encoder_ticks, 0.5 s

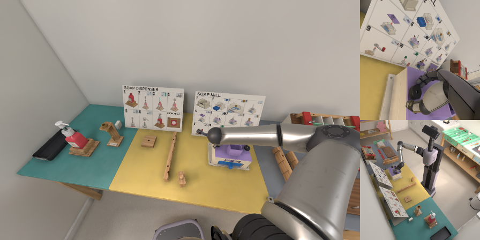R joints 124 61 32 121 -125 -77 126, 446 -295 115, 0 0 -100, 51 -86 0, 40, tips 12 13 104, 20 66 105, 5 66 105, -8 34 55. Torso joints 828. Base. Head -12 46. Camera 130 -18 682, 68 -14 -72, -20 -98 0
3457,2738,2413,3423,627,1177,3477,40,12,13,104,20,66,105,5,66,105,-8,34,55,828,0,0,2048,1916,2569

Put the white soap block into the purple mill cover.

3518,2747,2424,3427,677,1148,3426,63,12,1,104,20,78,105,5,78,105,-8,34,56,828,0,0,2048,1917,2569
